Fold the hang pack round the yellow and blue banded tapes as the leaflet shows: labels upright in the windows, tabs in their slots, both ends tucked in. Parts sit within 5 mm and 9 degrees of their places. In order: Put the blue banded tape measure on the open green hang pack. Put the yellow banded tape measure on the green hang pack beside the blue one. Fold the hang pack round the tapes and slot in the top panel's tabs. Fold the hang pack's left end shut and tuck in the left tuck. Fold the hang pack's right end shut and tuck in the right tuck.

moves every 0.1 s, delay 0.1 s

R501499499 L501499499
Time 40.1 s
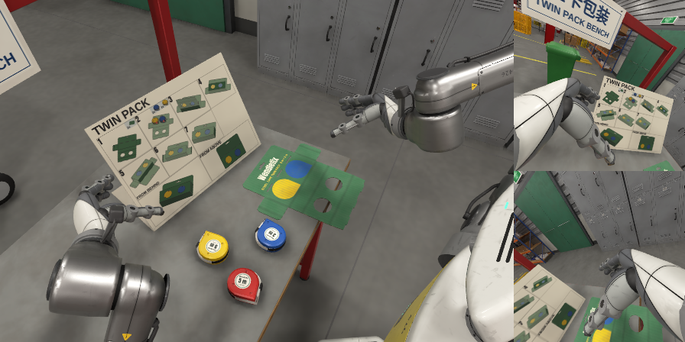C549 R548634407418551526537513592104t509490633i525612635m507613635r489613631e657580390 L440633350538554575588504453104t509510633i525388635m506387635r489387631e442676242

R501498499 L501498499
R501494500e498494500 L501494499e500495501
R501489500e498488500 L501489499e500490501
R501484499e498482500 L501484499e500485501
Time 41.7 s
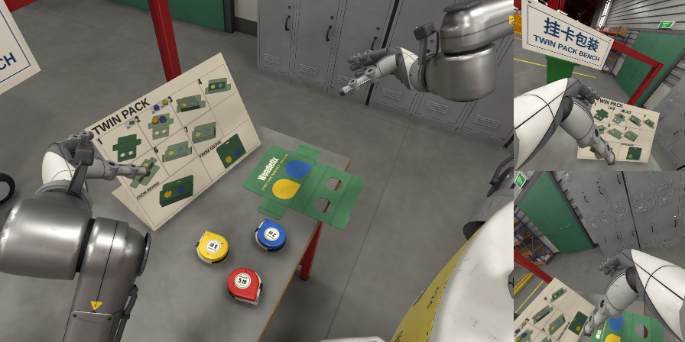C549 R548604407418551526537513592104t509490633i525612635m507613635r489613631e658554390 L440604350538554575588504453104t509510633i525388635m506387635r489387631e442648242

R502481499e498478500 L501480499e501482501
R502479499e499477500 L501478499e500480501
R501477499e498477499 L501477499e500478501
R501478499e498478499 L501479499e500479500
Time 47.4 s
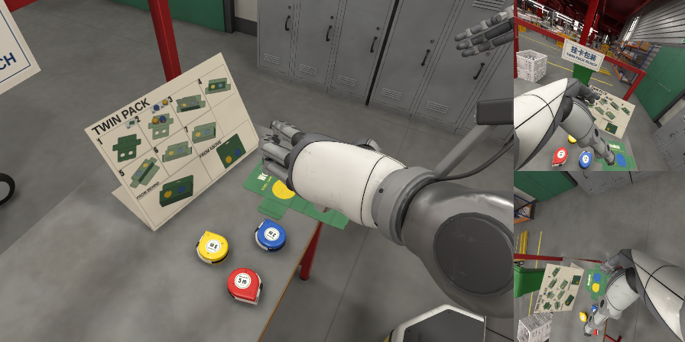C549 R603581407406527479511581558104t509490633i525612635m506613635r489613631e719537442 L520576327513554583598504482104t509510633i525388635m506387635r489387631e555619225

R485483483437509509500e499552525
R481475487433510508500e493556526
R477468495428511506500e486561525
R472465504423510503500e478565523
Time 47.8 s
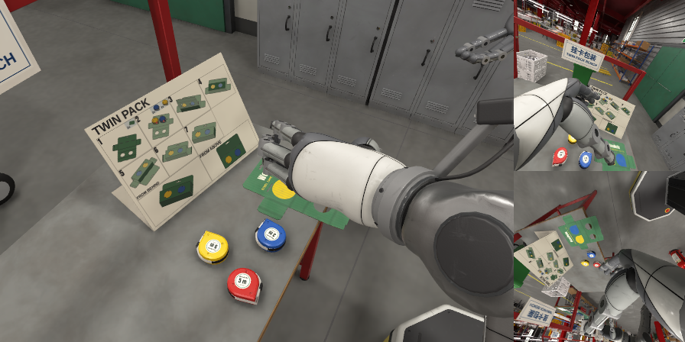C549 R595570401401495485501594465104t509490633i525612635m506613635r489613631e719557452 L520576327513554583598504482104t509510633i525388635m506387635r489387631e555619225

R466468517419509499500e470569520
R458476527417509495500e461570517
R449490533417508490500e451569511
R439509534417506484500e442567504
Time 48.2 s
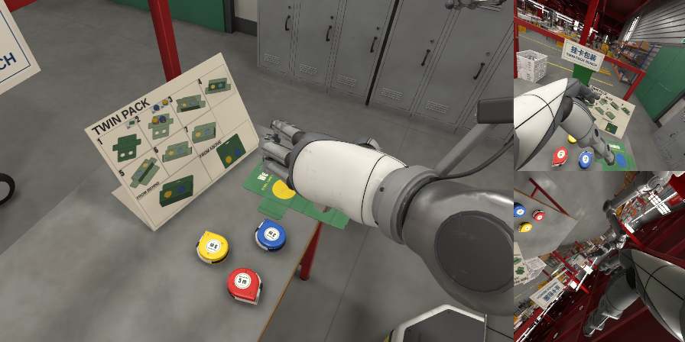C549 R578559411401498510490499400104t509490633i525612635m506613635r489613631e708583460 L520576327513554583598504482104t509510633i525388635m506387635r489387631e555619225

R430530528419505478500
R422551519423506474500
R418569514431510471500e430552483
R418585510441514468500e431547476
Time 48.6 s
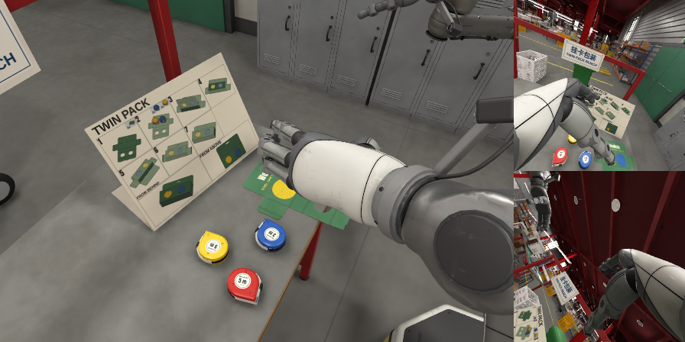C549 R547577423409540495464414463104t509490633i525612635m506613635r489613631e682607460 L520576327513554583598504482104t509510633i525388635m506387635r489387631e555618225

R424601502452516465500e433542469
R436611489461515462500e436537463
R451616472468513459500e439532459
R466611458477508458500e442526455
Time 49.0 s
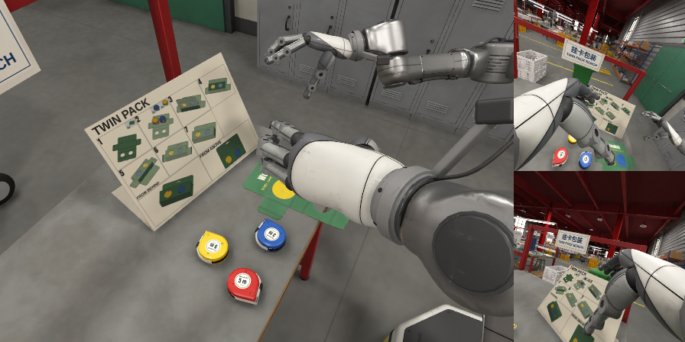C549 R516624421438572470422445530104t509490633i525612635m506613635r489613631e654624448 L520576327513554583598504482104t509510633i525388635m506387635r489387631e555618224

R478593450486499463500e446517455
R486566450493489472500e452507459
R490540456498483482500e459499465
R493523461499481490500e466495471
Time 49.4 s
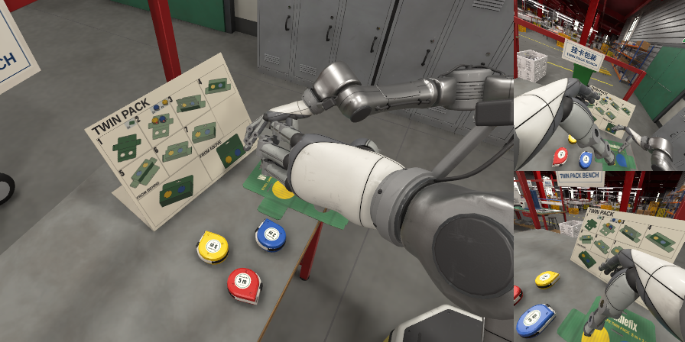C549 R508661400481585451405495530104t509490633i525612635m506613635r489613631e632632431 L520576327513554583598504482104t509510633i525388635m506387635r489387631e555618224

R495514464498481495500e472494474
R497508466497482498500e475495476
R498504468496484499500
R499503470496486500500
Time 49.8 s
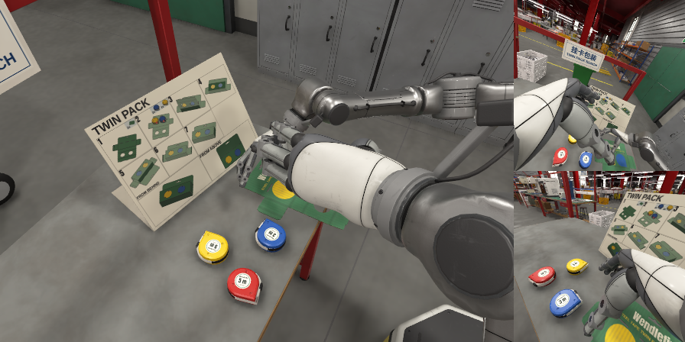C549 R506667384502584446400503502104t509490633i525612635m506613635r489613631e620630420 L520576327513554583598504482104t509510633i525388635m506387635r489387631e555618224

R500501474496488501500
R501499479496490502500
R502499483497493502500
R502499489498495501500
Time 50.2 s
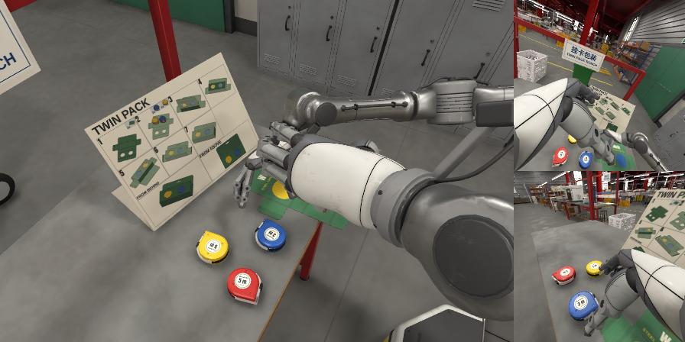C549 R506668372510581442401501484104t509490633i525612635m506613635r489613631e614628413 L520576327513554583598504482104t509510633i525388635m506387635r489387631e555618224

R502498494
R501498498
R501499500500500500500
hold
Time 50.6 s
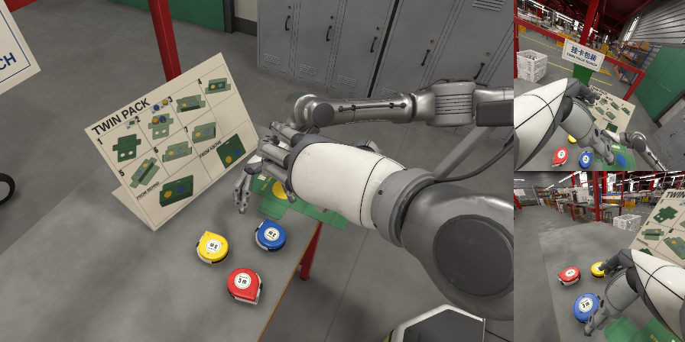C549 R506668370512580441402500481104t509490633i525612635m506613635r489613631e613628411 L520576327513554583598504482104t509510633i525388635m506387635r489387631e555618224

hold
hold
R503498501
R504498501
R504498501
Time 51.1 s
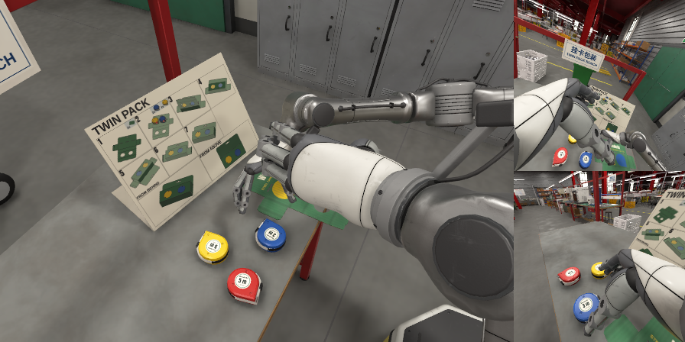C549 R506668370512580441402500481104t509490633i525612635m506613635r489613631e613628411 L520576327513554583598504482104t509510633i525388635m506387635r489387631e555618224

hold
hold
R503506494t500501500i500499500m500499500r500499500
R505515488t501504501i500496501m500495500r500495500
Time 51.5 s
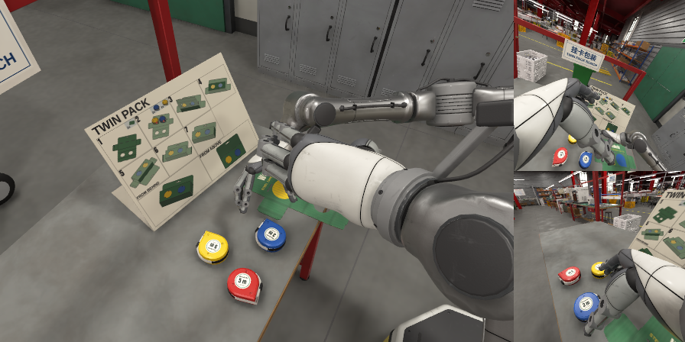C549 R506668370512580441402500481104t509490633i525612635m506613635r489613631e613628412 L520576327513554583598504482104t509510633i525388635m506387635r489387631e555618224

R507523485t501506500i500495500
R508527484t501506500i500494500m500495500r500495500
R506527486t501504500m500495500r500495500
R504526491t500505501i500497501m500497500
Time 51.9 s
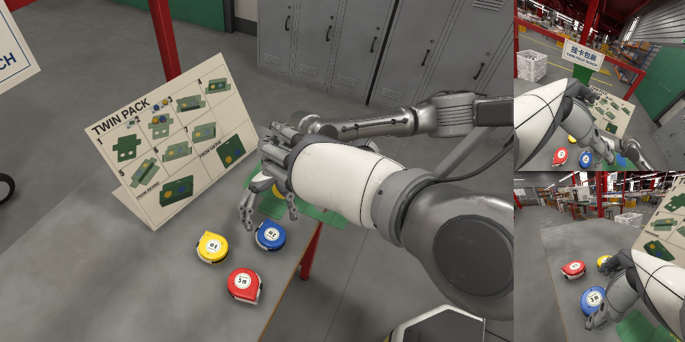C549 R508678363512580441402500481093t510497634i525605635m506607635r489607631e615634408 L520576327513554583598504482104t509510633i525388635m506387635r489387631e555618224

R503523494t500516501i500491501m500494500
R503520496t500500499i500499500m500499500
R503511498t499496499
R502502499500501501500
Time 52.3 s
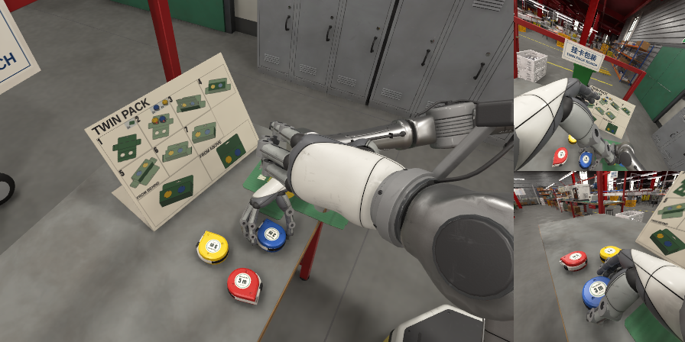C549 R509688360512580441402501480081t511504634i525600636m506603635r489604631e615638404 L520576327513554583598504482104t509510633i525388635m506387635r489387631e555618224

hold
hold
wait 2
R502499500t501504500i500497500m500496500r500496500
R502500500t501507500i500494500m500493500r500493500
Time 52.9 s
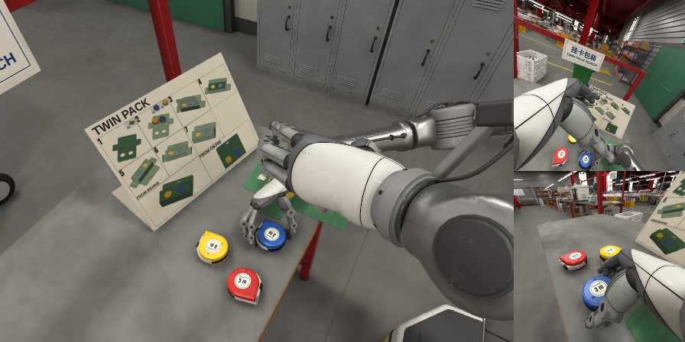C549 R509689360511580441402500481088t510499634i525603636m506604635r489604631e615639403 L520576327513554583598504482104t509510633i525388635m506387635r489387631e555618224

Rt502510500i500491500m500490500r500490500
Rt502510500i500490500m500489500r500490500
Rt502511500i500489500m500489500r500489500
Rt500501500i500501500m500501500r499500500
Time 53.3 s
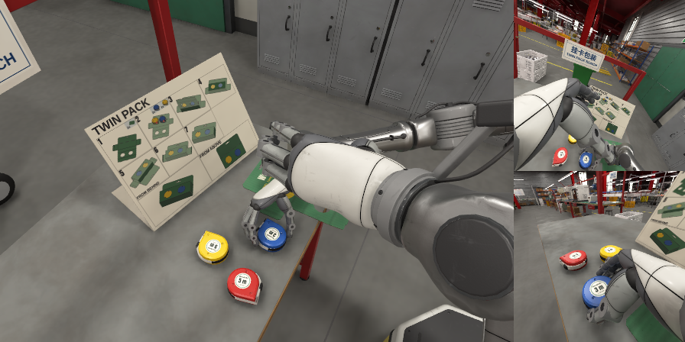C549 R509689360511580441402500481068t512509634i525592636m506593635r489594631e615639403 L520576327513554583598504482104t509510633i525388635m506387635r489387631e555618224

Rt500512500i500498500m500499500r500499500
Rt501525498i499492500m500495499r500498500
Rt502532495i499484498m500490498r500496500
R502497501t501528495i499487499m500488498r500495500
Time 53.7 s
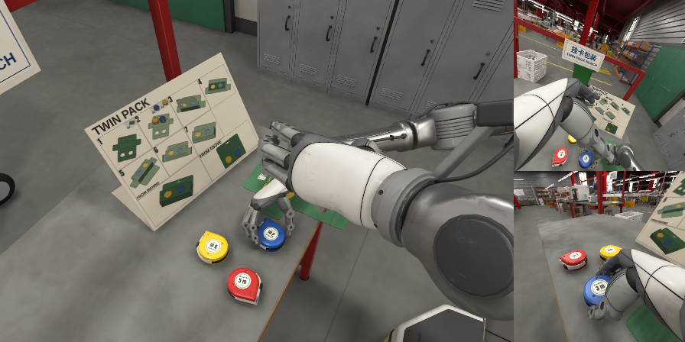C549 R509689360511580441402500481062t512513634i525589636m506594635r489593631e615639403 L520576327513554583598504482104t509510633i525388635m506387635r489387631e555618224

R502487500500502500500t502531494i499483498m500484498
R502476501500505500500t502531494r500495500e503495512
R505474507500509500500t502531494r500495500e509499517
R508479514500513500500t502532493e516506518
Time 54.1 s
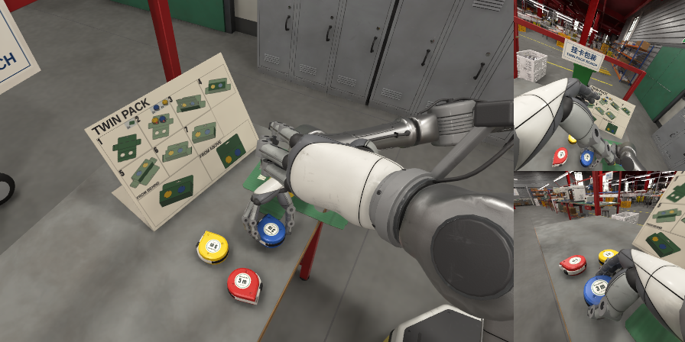C549 R509683361508580441401500487060t512513634i525588636m506592636r489591631e617638406 L520576327513554583598504482104t509510633i525388635m506387635r489387631e555618224

R510488519499516500500t502532493i499485498
R511495523499517500500t501532493
R512499525499517500500t501532494
R512500526500517500500t501532494
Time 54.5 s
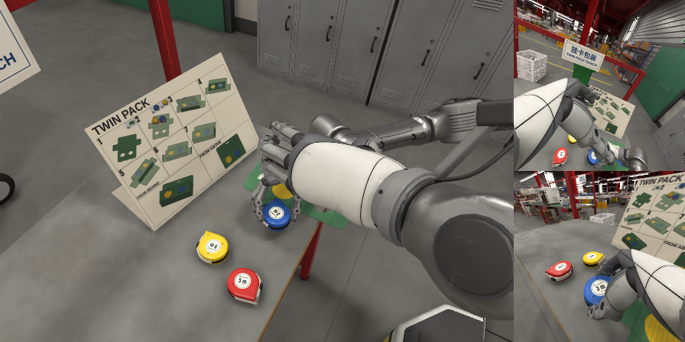C549 R512679370494580440401500511060t512513634i525588636m507592636r489591631e627644414 L520576327513554583598504482104t509510633i525388635m506387635r489387631e555618224

R511500525500517500500t501532493
R511500525500518500500t501533493
R512501525500518500500t501533493
R512501525500517500500t501532493r500495500
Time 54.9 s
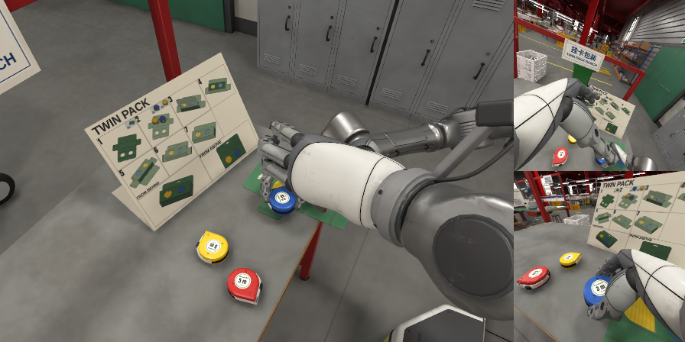C549 R516679381478580444407500537060t512513634i525587636m507592636r489591631e637652415 L520576327513554583598504482104t509510633i525388635m506387635r489387631e555618224

R511500526500517501500t501532493
R511500526500517500500t501532493
R511500525500517500500t501533493
R511501525500518500500t500532493e509511492
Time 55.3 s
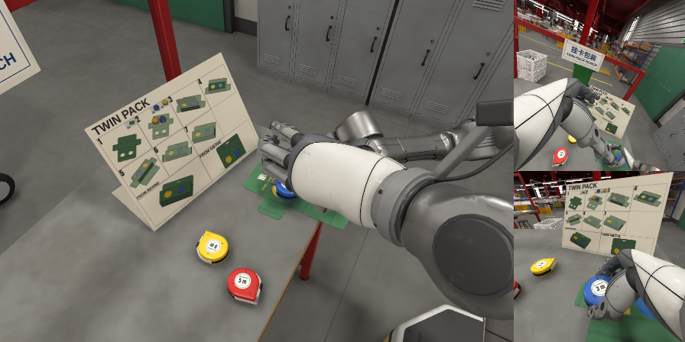C549 R520679393464580452420500560060t512513634i525587636m507592636r489591632e645659413 L520576327513554583598504482104t509510633i525388635m506387635r489387631e555618224

R511501524501518500500t500532493
R511501525501517500500t500532493
R511501525500517500500t500533493
R510501524500517500500t500533494
